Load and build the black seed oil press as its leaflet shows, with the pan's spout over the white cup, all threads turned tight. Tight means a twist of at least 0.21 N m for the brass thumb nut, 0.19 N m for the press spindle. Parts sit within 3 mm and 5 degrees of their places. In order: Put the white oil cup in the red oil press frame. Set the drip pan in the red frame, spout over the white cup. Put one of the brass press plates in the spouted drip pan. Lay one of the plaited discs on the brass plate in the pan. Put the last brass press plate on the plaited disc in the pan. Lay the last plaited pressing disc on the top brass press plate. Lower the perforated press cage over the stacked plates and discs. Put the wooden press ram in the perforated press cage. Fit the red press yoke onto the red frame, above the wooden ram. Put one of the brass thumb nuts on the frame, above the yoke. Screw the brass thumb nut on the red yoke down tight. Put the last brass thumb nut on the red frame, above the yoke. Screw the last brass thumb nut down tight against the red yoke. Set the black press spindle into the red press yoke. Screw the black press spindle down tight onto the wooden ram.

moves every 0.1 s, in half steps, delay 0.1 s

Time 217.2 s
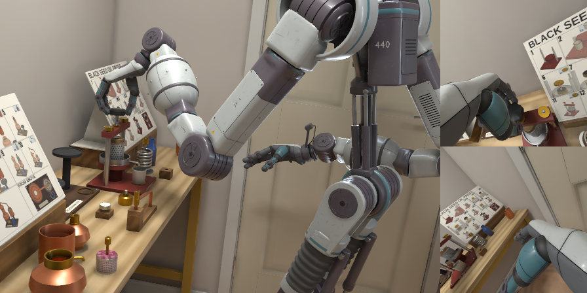C515 R547643722419541458461516591119t521486652i530630654m506630654e693604654 L427599689500600500599500511044t522475653i534411655m509410655e502608610

L501500498502608501500
L500500500503610499500
L500500500501610498500
L500502500502602497500t501487498i499506499m500507498
L500500500504566498500t500495500i500502500m500502500
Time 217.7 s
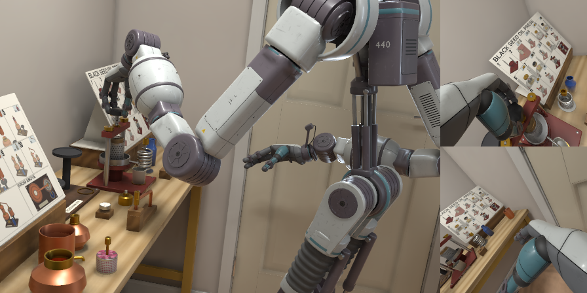C515 R547643722419541459461516591119t521486652i530630654m506630654e693603654 L427600689499600498569499427044t522475653i534411654m509410655e491603586

L500500500504526498500t501500500i500499500m500499500
Lt499500500
L501502498501502498500t500500499i500499500m500499500
Lt500501500i500499500m500499500
L499500497500494500500t500503500i500497500m500497500
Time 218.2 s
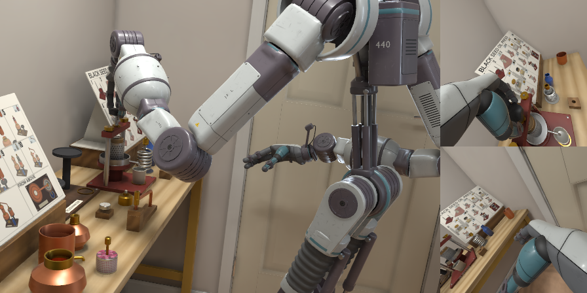C515 R547643722419541458461516591119t521486652i530630654m506630654e693603654 L427600689500600500544500410047t522477653i534410655m509409655e487600581

L501500498500456500500t500507500i500492500m500492500
L500500500500414500500i500491500m500491500e546536547
L502500501500394500500t500504500i500494500m500495500
L501496503499390502500t500501500i500498500
L501498503497388501500
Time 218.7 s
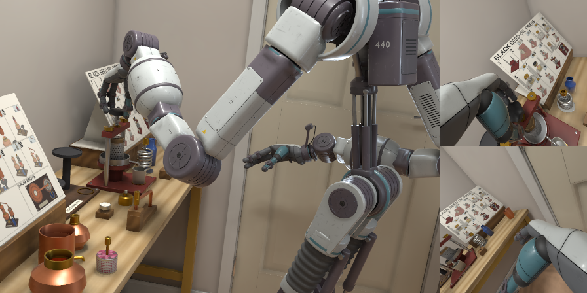C515 R547643722419541459461516591119t521486652i530630654m506630654e693604654 L427600689501600501582499443063t522483653i534401655m509400655e495606589

L499498502497394501500
L490498501496432502500
L479498496
L470498469
L466500448499500502500
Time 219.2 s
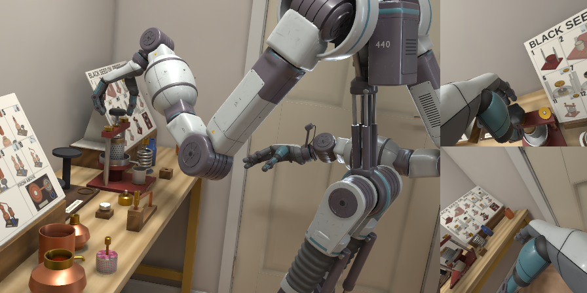C515 R547643723419541458461516591119t521486652i530630654m506630654e693604654 L425600689501600500599499510063t522484653i534401655m509400655e501608609

L450502455t499494500
L433502482t500490500e468484487
L435502521t502490500
L452502550t506490500
L486502567
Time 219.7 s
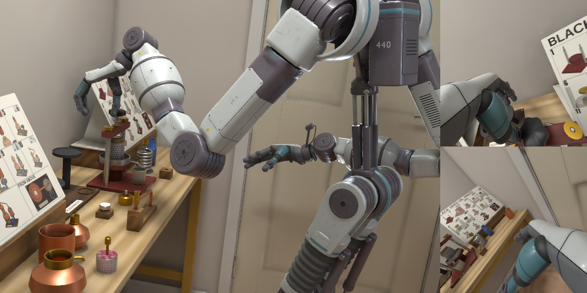C515 R547643722419541459461515591119t521486652i530630654m506630654e693604654 L412600682501600500599499510063t515484653i534401655m509400655e495605605

L521502568t508500501
L552502549t507505501
L567502518t504511502
L564502481t499513501
L547502451t496512501e524522454
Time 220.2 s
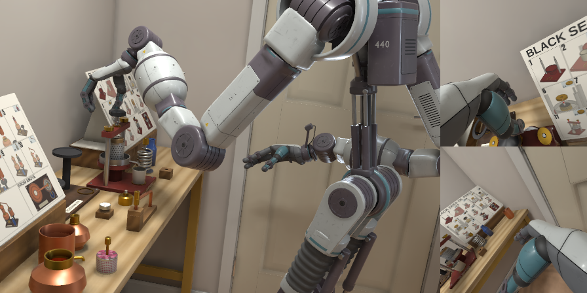C515 R547643723419541458461516591119t521486652i530630654m506630654e693604654 L417600695500600500599500510054t528475653i534401655m509400655e497605614

L515502434t492509500e509514444
L480502433t491503500
L450504455t491497499
L435502483t494493500
L438500520t498490500
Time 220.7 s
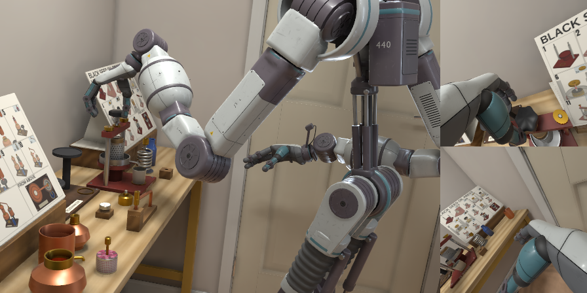C515 R547643722419541458461515591119t521486652i530630654m506630654e693604654 L419601681500600500599500510073t520493653i534401655m509400655e499608603

L453500549t503489500
L486500567t508492500
L520502569t510498501
L552502549t510505501e517506525
L570504520t507512502
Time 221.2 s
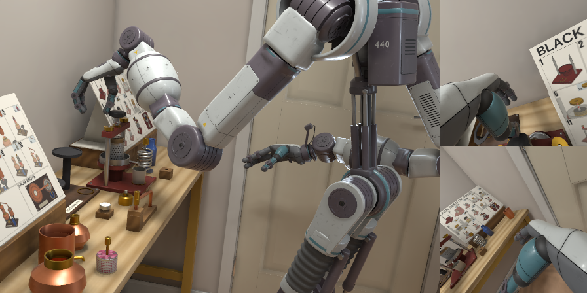C515 R546643722419541459461516591119t521486652i530630654m506630654e693604654 L410601692501600500600500510050t518471652i534401655m509400655e494603613

L579504483t501516502
L572504456t496516501
L542500463t494510500
L514498485t496502500
Lt497497500
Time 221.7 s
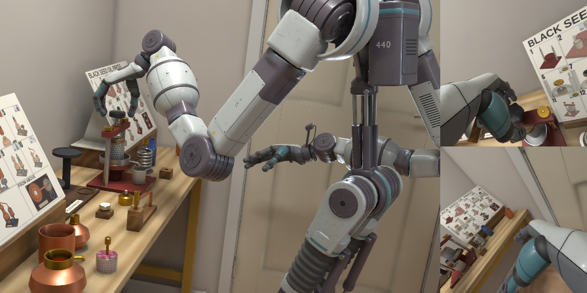C515 R547643722419541458461515591119t521486652i530630654m506630654e693604654 L427601689499600500599501511066t525487654i534401655m509400655e502609608

hold
Lt499497500
hold
hold
hold
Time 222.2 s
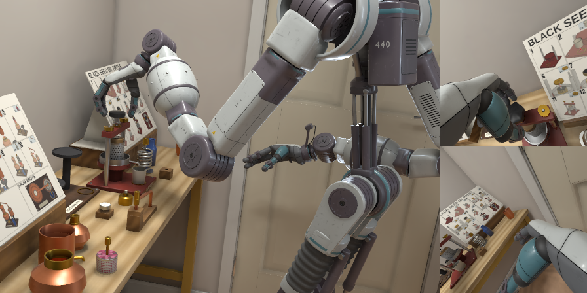C515 R547643722419541458461516591119t521486652i530630654m506630654e693604654 L427601689500600500599500510063t522484654i534401655m509400655e502609608

hold
hold
L488504500
L475506494
L469506471
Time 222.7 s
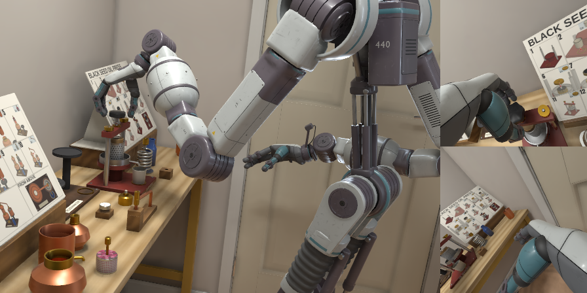C515 R547643722419541458461516591119t521486652i530630654m506630654e693604654 L426601689500600500599500510063t522484654i534401655m509400655e502609608

L467504451
L449504457t499493500e481494467
L434504480t500489500e468484487
L434502518t503488500
L452504550t506489500
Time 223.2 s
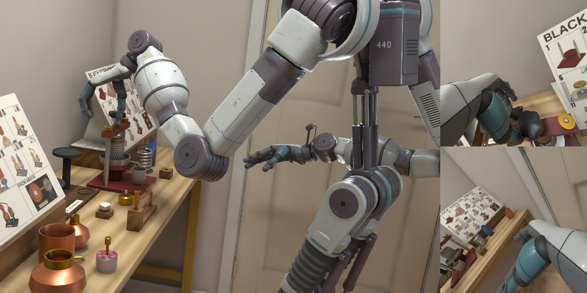C515 R547643722419541459461515591119t521486652i530630654m506630654e693604654 L415602681500600500599500510068t516489653i534401655m509400655e498607603

L485502569t508494500
L521502568t508499500
L551502546t507505500
L568504516t504510501
L564504481t499513501
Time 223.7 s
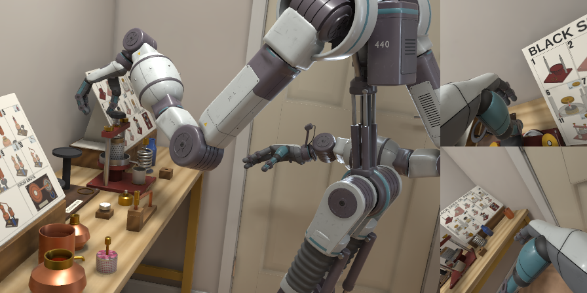C515 R547643723419541458461516591119t521486652i530630654m506630654e693604654 L413602695501600500599500510050t526471652i534401655m509400655e496604614

L550502454t494505501i500502500m500503499e525524457
L538502462t491502500i500505500m500506499e516516463
L528502482t491499500
L515502498t495497500i499500500m501500500
Lt499490499i499503499m500502499
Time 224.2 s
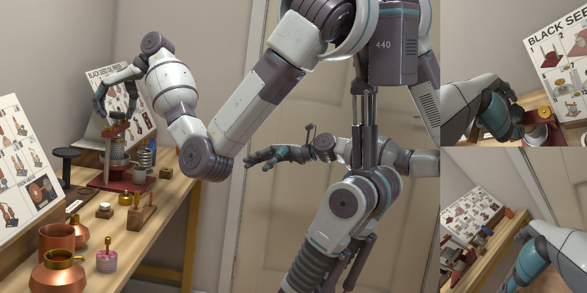C515 R547643722419541458461515591119t521486652i530630654m506630654e693604654 L426602689500600500599500511057t523482653i534405655m509405654e502609607

Lt500484498i499506499m500505499
Lt500499500i500502500m500501500
Lt500499500
Lt500503501i501498501m500498501
hold
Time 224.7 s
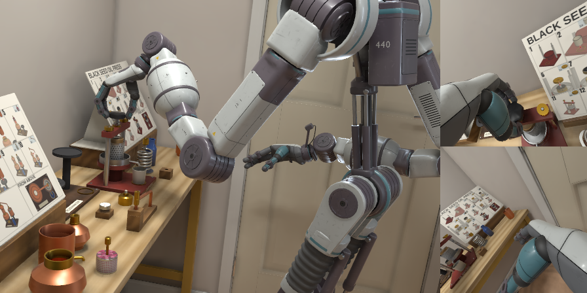C515 R547643722419541458461516591119t521486652i530630654m506630654e693604654 L427603689500600500599500510050t521477653i533407654m509407654e502609607

L500500500
L498500499t500502500i500499500m500499500
L489500498t500505500i500495500m500495500
L476500492
L469500471
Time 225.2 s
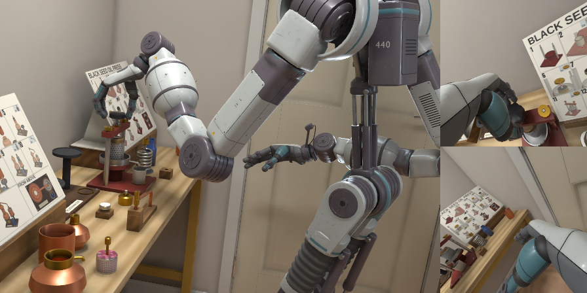C515 R547643722419541458461516591119t521486652i530630654m506630654e693604654 L425602689500600500599500510059t521482654i534403655m509403654e502609607

L464500452
L449502457
L434502480t501489500
L436502519t504488500
L452502550t507488500
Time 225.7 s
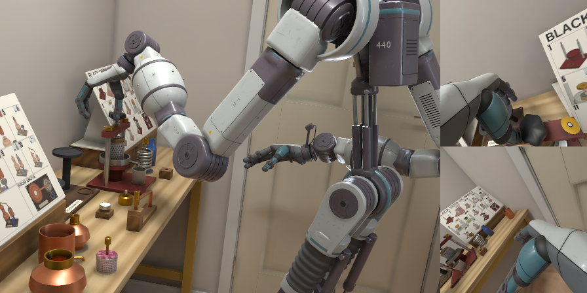C515 R547643722419541459461515591119t521486652i530630654m506630654e693604654 L413602681500600500599500510066t516487653i534401655m509401655e498607603

L486502567t510493500
L521502568t510499500e501492543
L551502546t507505500
L568502516t502504501i500502500m500502500
L575502481t496506501i500505500m500505500
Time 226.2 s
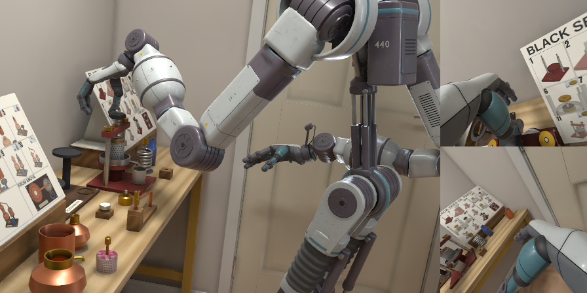C515 R547643723419541458461516591119t521486652i530630654m506630654e693604654 L415602695500600500599500510050t528471652i534401655m509401654e496604613

L571502457m500505500
L545500462t490502501i500502500m500501500
L515500479t492502500i500501499m500501500
Lt495501500i500501500m500501500
Li500501500
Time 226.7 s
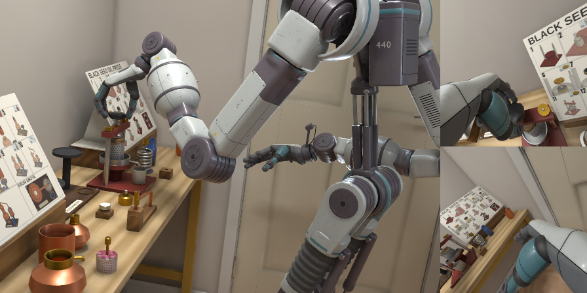C515 R547643722419541459461515591119t521486652i530630654m506630654e693604654 L427602689499600500599500511052t522478653i534406654m509405654e503609608

hold
hold
Lt500499500
Lt501499500
L500500500t502498500i500502500m500502500
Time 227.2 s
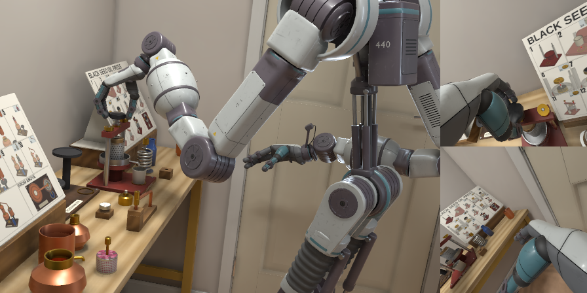C515 R547643722419541458461516591119t521486652i530630654m506630654e693604654 L426603689500600500599500510052t520478653i534406655m509406654e503609608

Lt502495500i500506500m500505500
L503500499
Lt501500500i500506500m500505500
Lt501496499i499503499m500502499
Lt501486498i499508498m500506498
Lt502476495i498512497m499510496
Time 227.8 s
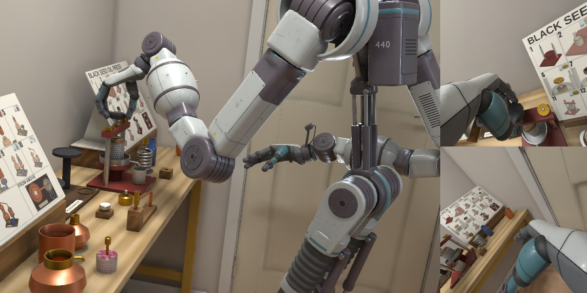C515 R547643722419541458461516591119t521486652i530630654m506630654e693604654 L427603689500600500599500510046t521477653i534410655m509410654e503609608

Lt502474494i498513497m499511496
Lt502474494i498514497m500512497
L500500500500502500500m500512497
L501500498500514500500i499515497
L501500498500528500500
L502500501500534500500e487498461
L502500501500536500500
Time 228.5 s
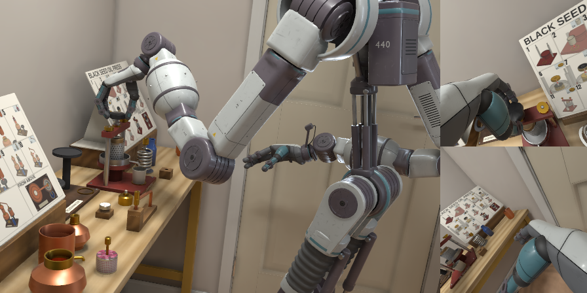C515 R547643722419541458461516591119t521486652i530630654m506630654e693604654 L427603689500600500600500500043t523474653i534410655m509411654e502609605

L502500501501536498500
L502500501501534498500
L502500501502522501500t497475494
hold
hold
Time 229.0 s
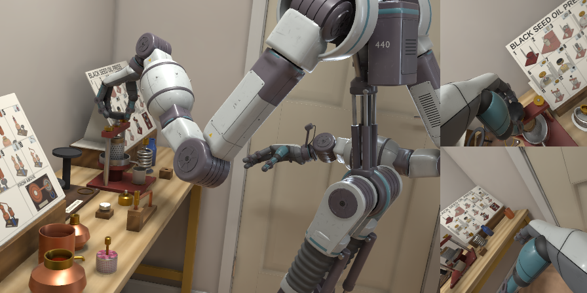C515 R547643722419541458461516591119t521486652i530630654m506630654e693604654 L427603689500600500596500473043t524474653i534410655m508412654e500609596

hold
hold
L502500501501510498500t496475494
L502500501500518500500
L503500502500522500500
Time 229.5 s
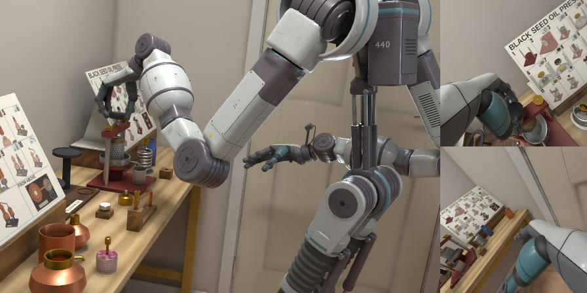C515 R547643722419541458461516591119t521486652i530630654m506630654e693604654 L426603689500600500595500469043t524474653i534410655m508412654e499609595

L503500502500524500500t494475494
L503500502500524500500
L502500501500524500500t491475494
hold
L502500501501508498500t489476494
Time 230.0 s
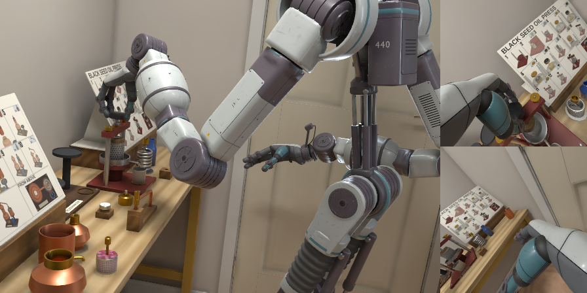C515 R547643722419541458461516591119t521486652i530630654m506630654e693604654 L427603689499600500589500454042t527474653i534410655m507412654e497607591

Lt488476493
hold
L503500499500506500500t487476493m502511497
hold
Lt485476493
hold
Lt490482496i499511498m501508498
Lt496494499i500504499m501503499
Lt501500500i500499500m500500499
Lt500501500m500499500
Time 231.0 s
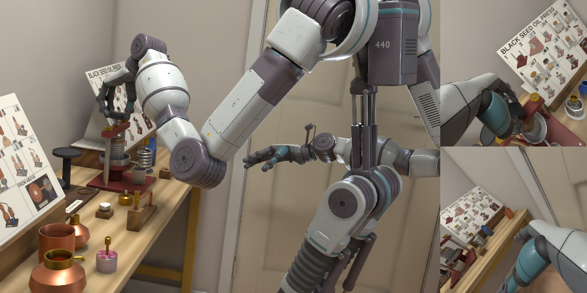C515 R547643722419541458461516591119t521486652i530630654m506630654e693604654 L427603689500600500588500453044t527474653i535409655m507411655e497607590

hold
Lt499501500i499500500m501500500
Lt499503500i500498500m500498500
Lt498507500i500494500m501494500
Lt496506500i500493500m502493500
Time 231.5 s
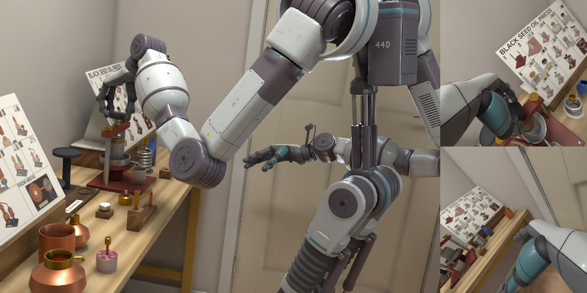C515 R547643722419541459461516591119t521486652i530630654m506630654e693604654 L427603689500600500587500451049t527476653i534407655m507408655e497607590

L498500499t496504500i500496500
Lt496501500i499500500m501498500
Lm500501500
hold
L500490500
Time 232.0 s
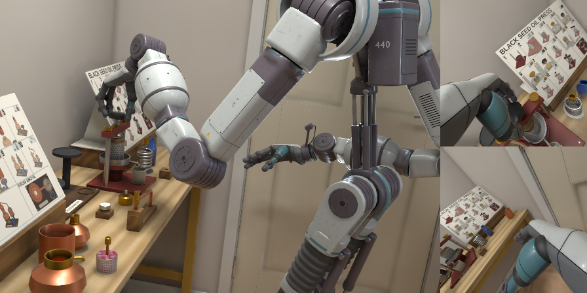C515 R547643722419541459461516591119t521486652i530630654m506630654e693604654 L427603689500600500587500451059t522482653i533402655m509402655e497607590

L500478500t499501500i500499500m500499500
L503458499504502505500t500505500i500495500m500495500
L507448500509506508500t500508500i500492500m500491500
L516450501514508516500t500511500i500490500m500489500
L527460503520510522500t500511500i500489500m500489500
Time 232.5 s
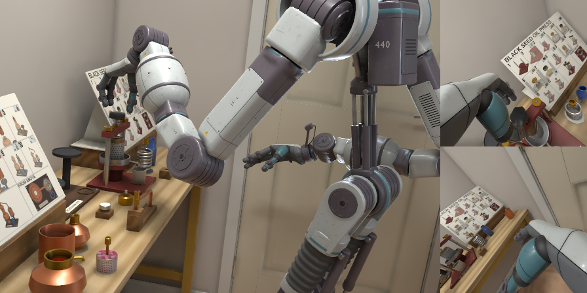C515 R547643722419541458461516591119t521486652i530630654m506630654e693604654 L428593689496600504586506449070t522487654i533396655m509396655e495606590

L539470506522512525500t500509500m500492500
L547474511520514524500
L563476520512520522500
L578474530506528518500
L587474535501532513500
